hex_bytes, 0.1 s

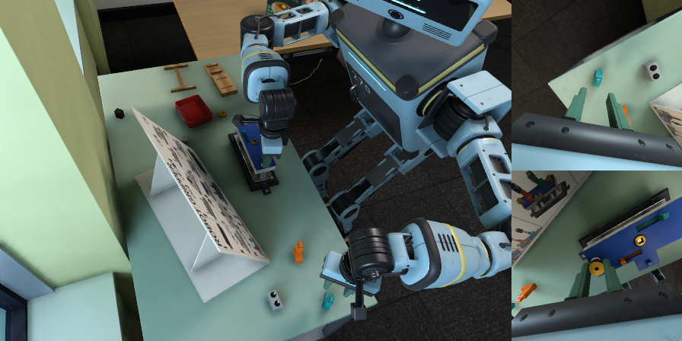R 97 766 588, 0 100 1, -7 -1 100, 23. L 256 782 245, -1 100 0, -94 -1 34, 36. Base. Camera 874, 7 81 58, 100 -9 0

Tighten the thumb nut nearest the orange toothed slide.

8008008008007FEAC3E0D800800800800800800AC7800800800
